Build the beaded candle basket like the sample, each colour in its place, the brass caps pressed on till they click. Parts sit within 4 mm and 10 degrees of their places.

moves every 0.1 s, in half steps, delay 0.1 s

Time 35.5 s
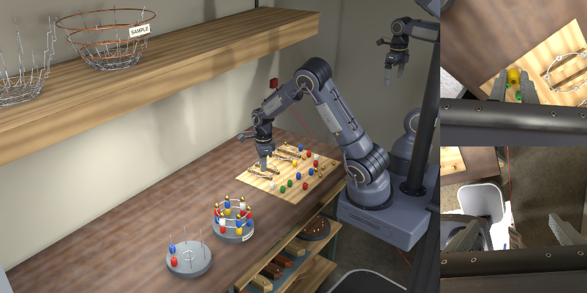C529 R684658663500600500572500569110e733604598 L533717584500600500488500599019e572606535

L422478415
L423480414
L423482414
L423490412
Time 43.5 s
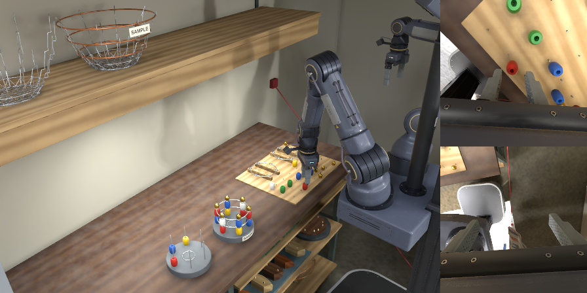C529 R684659663500600500572500569110e733604598 L581736593500600500488500599036e584606559

hold
hold
L499502496
hold
L499502496
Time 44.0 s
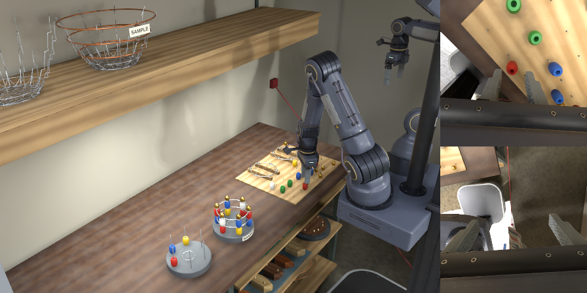C529 R684659663500600500572500569110e733604598 L581736593500600500488500599036e584606558

L499502496
hold
L501506496
L503522495
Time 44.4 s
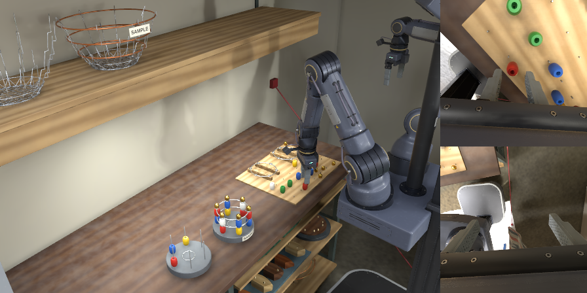C529 R684659663500600500572500569110e733604598 L581737593500600500488500599036e584606558

L503540493
L503544495
L501536496
L502522498
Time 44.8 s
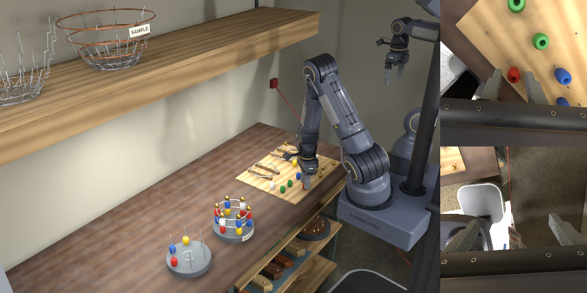C529 R684659663500600500572500569110e733604598 L581744593500600500488500599036e583611566

hold
hold
L502502498500500500474
hold
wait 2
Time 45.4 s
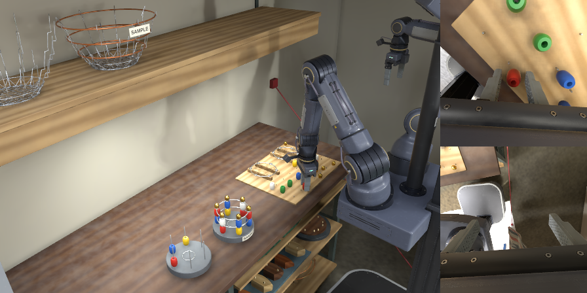C529 R684659663500600500572500569110e733604598 L581745593500600500488500599036e583612567

hold
hold
hold
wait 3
L501482496
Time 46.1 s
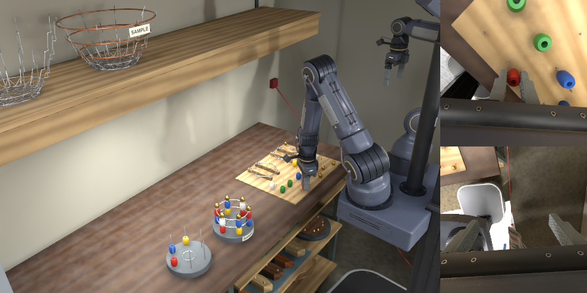C529 R684659663500600500572500569110e733604598 L581745593500600500488500599019e583612567

L499458494
L487430486
L473416474
L449426454
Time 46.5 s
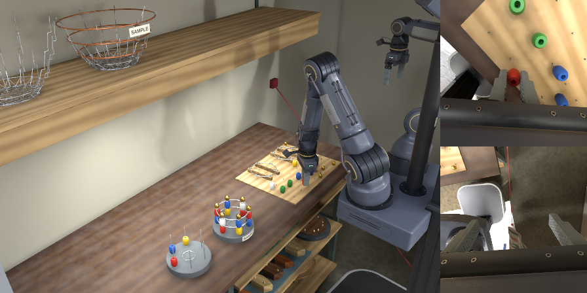C529 R684659663500600500572500569110e733604598 L579735591500600500488500599019e583604552

L430446438
L415462426
L413468424
L411470423
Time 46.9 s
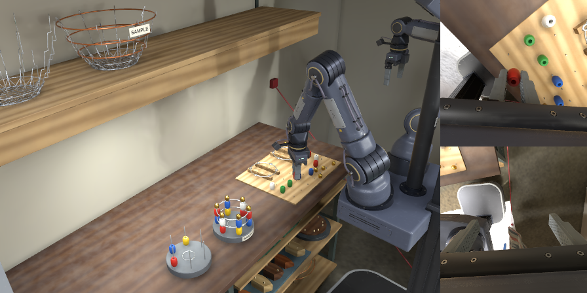C529 R684659663500600500572500569110e733604598 L564723579501600500488500599019e581600532

L413472426
L413472426
L413472424
L415472424
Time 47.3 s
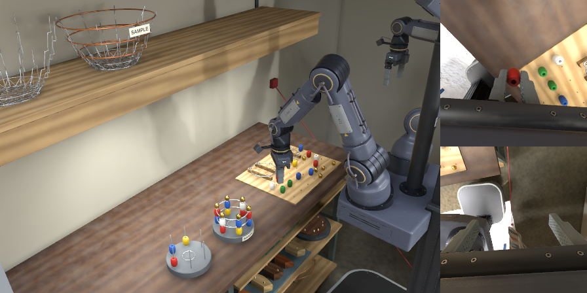C529 R684658663500600500572500569110e733604598 L546717564501600500488500599019e581599520

L413474424
L411478423
L413488424
L413500422
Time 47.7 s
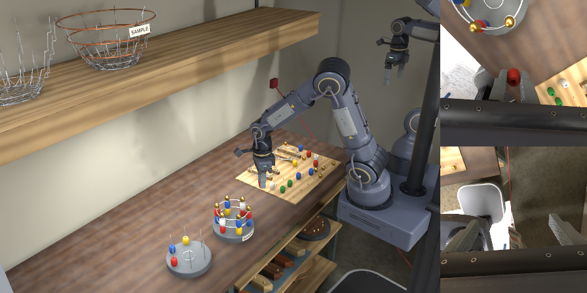C529 R684658663500600500572500569110e733604598 L528712548501600500488500599019e579601516

L411508423
L411512425
L411514423
L413514424
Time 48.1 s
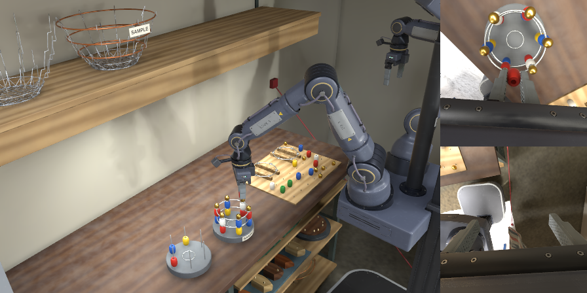C529 R684658663500600500572500569110e733604598 L509713533501600500488500599019e569606517

L413514422
L413512424e430560492
L413512424
L425512434
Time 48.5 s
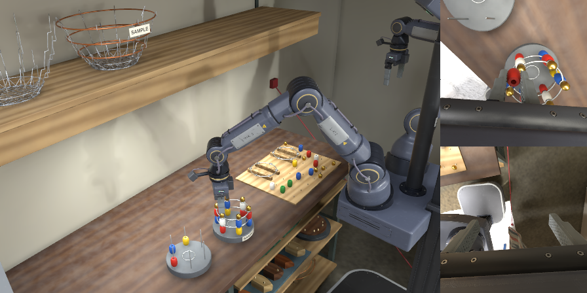C529 R683658663500600500572500569110e733604598 L491715517501600500488500599019e557617514

L437510444
L459506463
L475504474
L490502490
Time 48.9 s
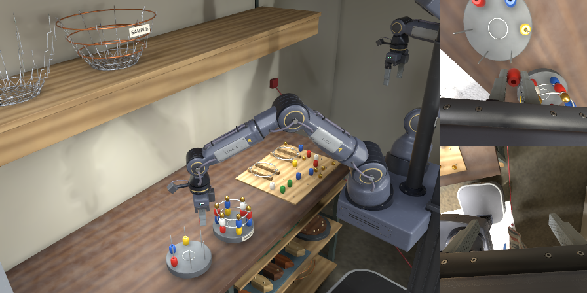C529 R683658663500600500572500569110e733604598 L478717507501600500488500599019e550625512

hold
hold
hold
hold
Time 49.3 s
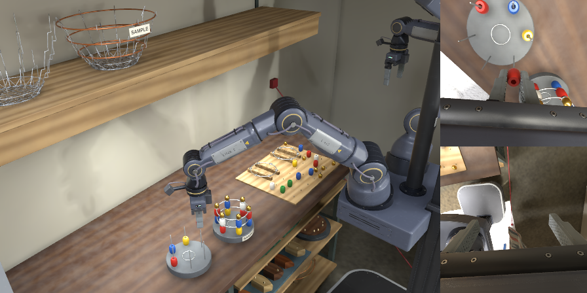C529 R683658663500600500572500569110e733604598 L477717506500600500488500599019e550625512

hold
L504500499
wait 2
L504514501
L504530501
L504550499
L504564499
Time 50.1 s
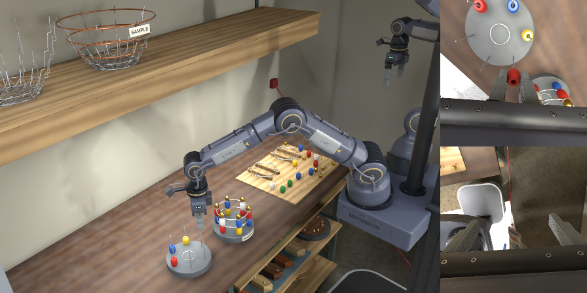C529 R683658663500600500572500569110e733604598 L478723506500600500488500599019e548627512

L504578499
L504582499
L504566497
L504540499500500502517
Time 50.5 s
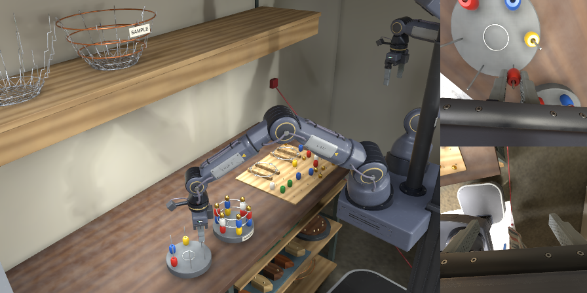C529 R683658663500600500572500569110e733604598 L478737506501600500488500599019e544635512

L504518499
L502506500
hold
hold
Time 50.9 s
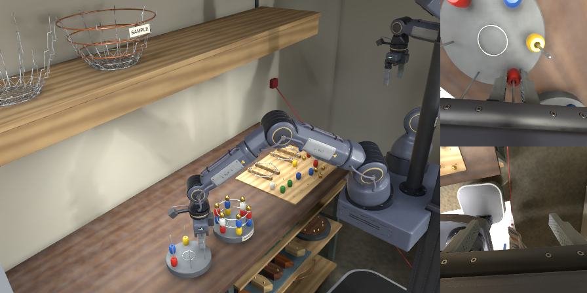C529 R683658663500600500572500569110e733604598 L478740506500600500488500599029e543636512

L504500499
hold
hold
L504482499
L504458499
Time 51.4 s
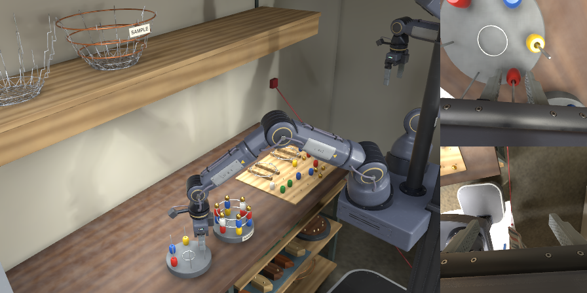C529 R683658663500600500572500569110e733604598 L478740506500600500488500599036e544635512

L504424497
L506402501
L519398517
L537414536
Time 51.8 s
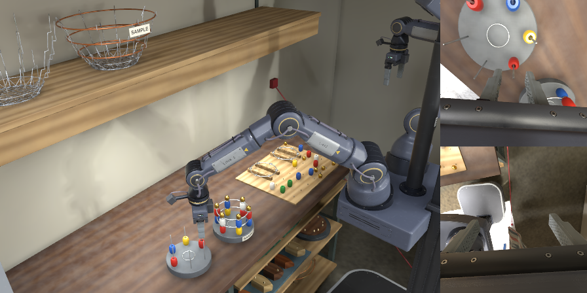C529 R683658662500600500572500569110e733604598 L479721507500600500488500599036e550625512

L557450559
L575480576
L584500582
L582504583
